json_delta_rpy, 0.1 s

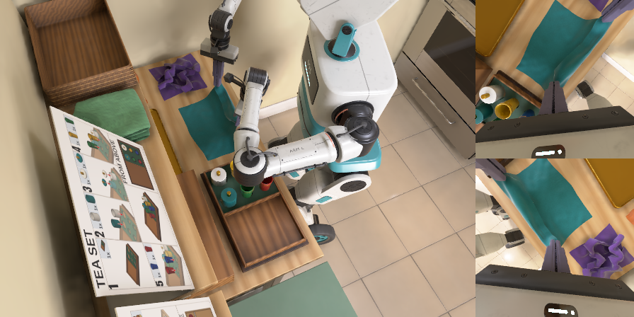R 422 -197 105, 8 16 -98, 91 -42 0, 1. L 350 -3 107, 16 -8 -98, -42 -91 0, 2. Base. Camera 435 778 1230, -5 -49 -87, -100 6 3

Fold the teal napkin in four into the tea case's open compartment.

{"right": {"position": {"x": 4.0, "y": 2.5, "z": -2.2}, "rotation": {"roll": -0.4, "pitch": 0.4, "yaw": 0.0}, "grip": 0.00}, "left": {"position": {"x": 3.2, "y": 1.9, "z": -1.5}, "grip": 0.00}}
